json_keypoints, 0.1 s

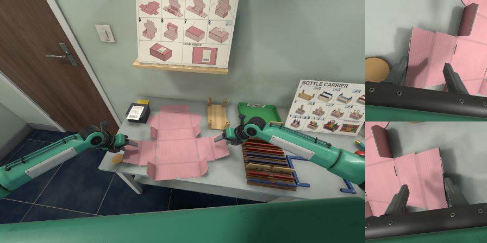R 518 -246 787, 23 43 -87, 0 -90 -44, 67. L 516 245 789, 23 -42 -88, 1 -90 44, 67. Base. Head -4 50. Camera 130 -5 1437, 64 -4 -77, -7 -100 0
{"right": {"points": [490.0, -297.0, 892.0, 517.8, -206.6, 806.3, 518.0, -284.4, 768.1]}, "left": {"points": [488.2, 295.5, 894.5, 516.2, 205.5, 808.4, 515.5, 283.6, 770.3]}, "base": [0.0, 0.0, 0.000], "head": [-0.069, 0.873]}

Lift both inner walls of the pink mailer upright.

{"right": {"points": [493.5, -288.7, 915.6, 518.1, -196.8, 832.8, 518.5, -264.5, 794.3]}, "left": {"points": [492.2, 287.5, 917.4, 516.2, 195.7, 834.2, 515.9, 263.6, 795.8]}, "base": [-0.1, -0.1, 0.000]}
